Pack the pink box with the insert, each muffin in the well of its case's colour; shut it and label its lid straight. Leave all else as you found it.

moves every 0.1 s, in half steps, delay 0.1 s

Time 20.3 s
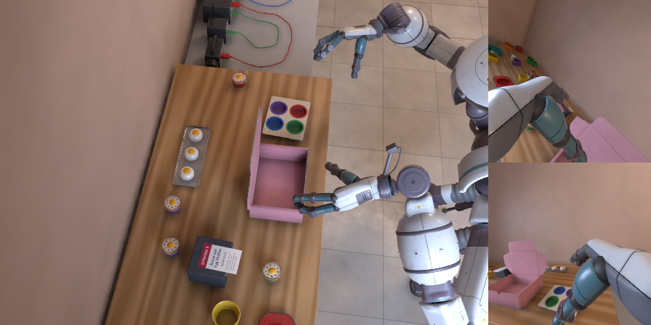C556 R576843578455564438412457519119t521486652i530630654m506630655e686902661 L545816444431545557565503576119t521513652i530370654m506370654e633859346

hold
Li499500500m500502500
Li497500500m500524498
Li494500500m500554482
Li493500499m502567454
Lm503549448
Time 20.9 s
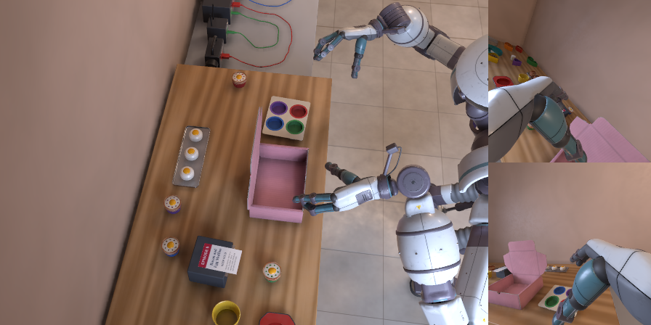C556 R576843578455564438412457519119t521486652i530630654m506630655e686902661 L545816444431545557565503576103t521514652i526371653m505410645e633859346

Lm502522462
hold
Lm500502492
Lm500500494
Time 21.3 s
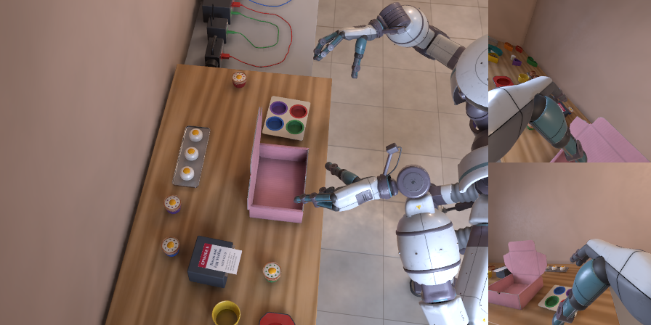C556 R576843578455564438412457519119t521486652i530630654m506630655e686902661 L545816444431545557565503576083t521514652i522375654m508446598e633859346

Ri499500500m500498500
Ri497500500m500476498
Ri494500500m501446482
Ri493500499m502433454
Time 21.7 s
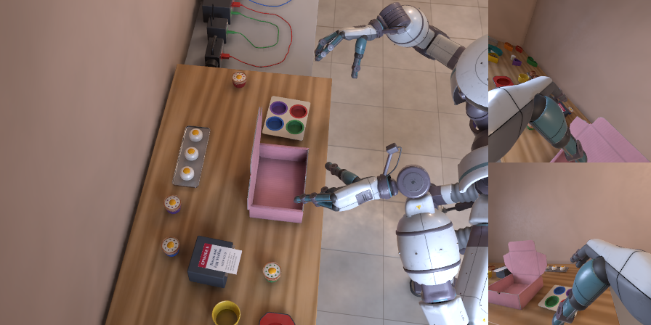C556 R576843578455564438412457519110t521486652i527630653m506604651e686902661 L545816444431545557565503576083t521514652i522375654m508445593e633859346

Rm502451448
Rm502478462
hold
Rm501498492
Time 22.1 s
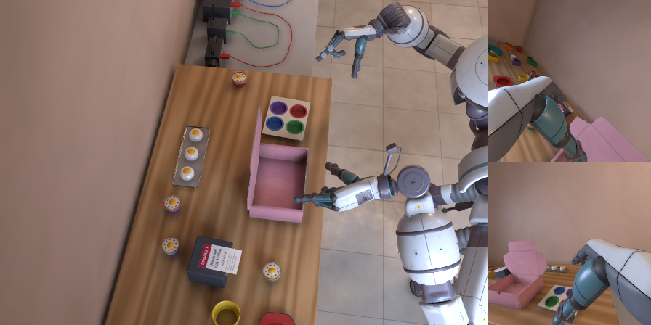C556 R576843578455564438412457519084t521486652i522625654m508555599e686902661 L545816444431545557565503576083t521514652i522375654m508445593e633859346

Rm500500494
R500496500 L500496500
R500490500m500500498e511476509 L502490500e490504507
R502480500e519456515 L502478500e485504513
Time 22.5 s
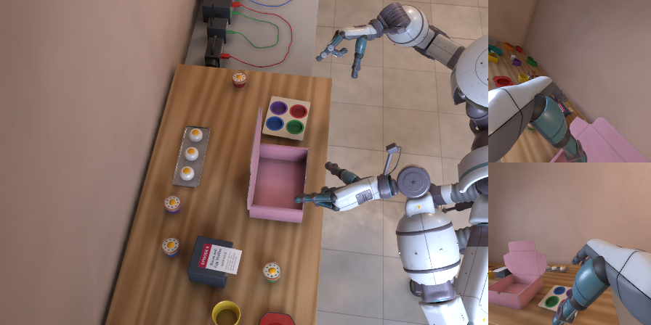C556 R576843578455564437412457519084t521486652i522625654m508555593e687900662 L545815444431545557565502576083t521514652i522375654m508445593e632859346

R502468500e521442515 L502468500e485498515
R502460500e519438511 L502460500e485488515
R500452500e517432511 L500452500e485480517
R500444500500500502500e513426513 L500446500500500500500e481474519
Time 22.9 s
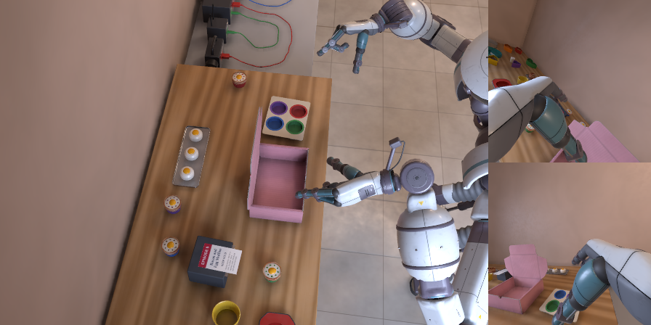C556 R576835578455564438412457519083t521486652i522625654m509554593e690888665 L545807444431545557565503576083t521514652i522375654m508445593e629857349

R500440500e509424516 L500440500e477472519
R500446500e507432512 L500446500e481472517
R500452500e506442508 L500452500e487470513
R500458500e506450504 L500458500e493472510
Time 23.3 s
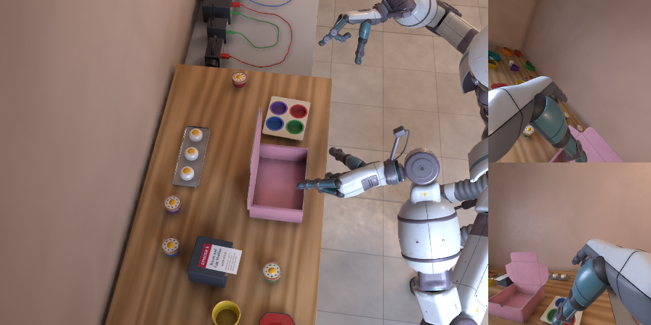C556 R576824578455564438412456519083t521486652i522625654m509554593e692874667 L545796444431545557565503576083t521514652i522375654m508445593e625851353

R500456500e506448504 L500456500e493470510
R500456500e506448502 L500456500e496468508
R500454502e508446504 L500454502e496466508
R500452500e506444504 L500452500e495466510
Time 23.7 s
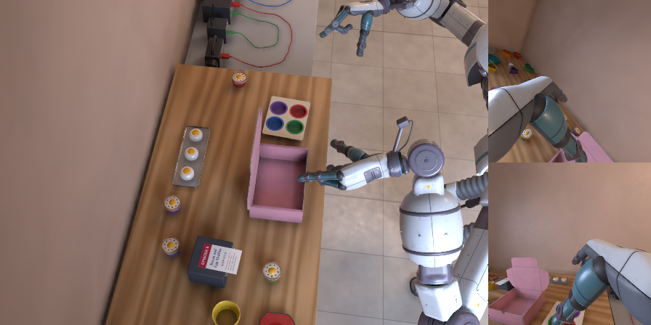C556 R576816578455564438412456519083t521486652i522625654m509554593e693866668 L545788443431545557565503576083t521514652i522375654m508445593e624846354

R502450500e506442504 L502450500500500502500e493464510
R500454500e506446504 L500454500e495466510
R500458500e506450502 L500458500e496466508
R500454500e506448502 L500454500e495466510
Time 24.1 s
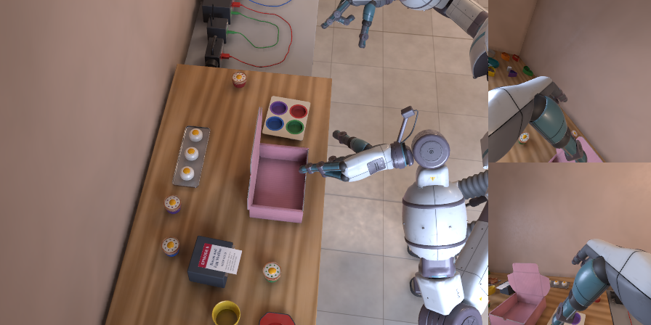C556 R576805578455564438412456519083t521486652i522625654m509554593e694852669 L546778444431544557565503576083t521514652i522375654m508445593e623838357

R500454500e508448502 L502454500e497464510
R502452500e508446502 L502454500e499464510
R502456500e510448499 L500456500e499464510
R500452502e510444501 L500450500e497462512
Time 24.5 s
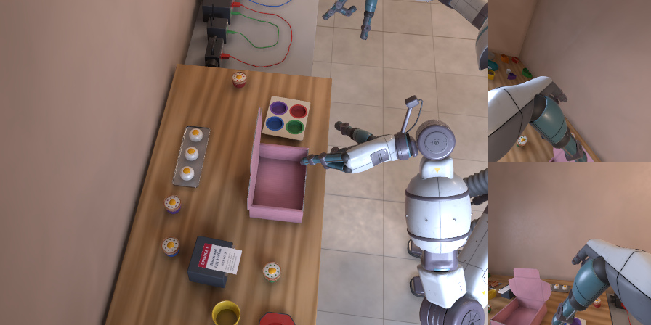C556 R577796578455564438412456519083t521486652i522625654m509554593e695841669 L546768444431544557565503576083t521514652i522375654m508445593e622830359

R500450502e510442501 L500450500e499462514
R500452500e512442499 L502454500e503464512
R500454500e512442499 L502454500e503466514
R500456500e514442499 L500456500e503468516
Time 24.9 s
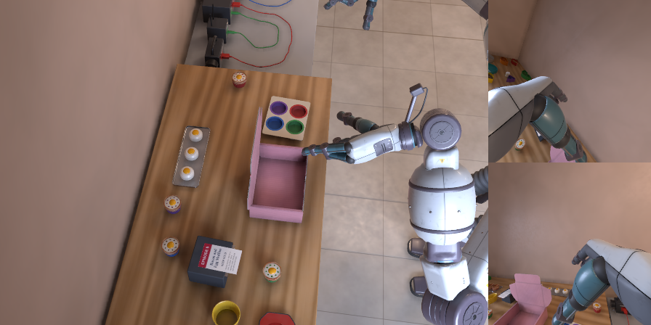C556 R576786578455564438412456519083t521486652i522625654m509554593e697830669 L546758443431544557565503576083t521514652i522375654m508445593e622823361

R500460500e516444499 L498460500e505470518
R500468500e518448497 L496470500e511476517
R498480500e520456495 L496482502e513486519
Re516468499 L496492502500500498500e505500522
